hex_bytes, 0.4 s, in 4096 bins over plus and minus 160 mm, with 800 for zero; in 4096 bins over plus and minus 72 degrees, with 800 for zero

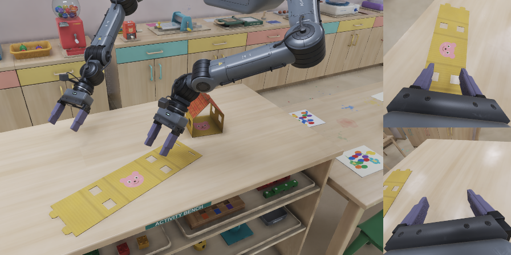R -422 561 873, -35 57 -74, -89 4 45, 94. L -92 564 756, -44 77 -46, -72 0 69, 62. Base. Camera 1419, 2 54 84, 100 -3 0

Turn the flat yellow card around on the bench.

6F980F8B78008008000007337FE8F1800800800572800800800
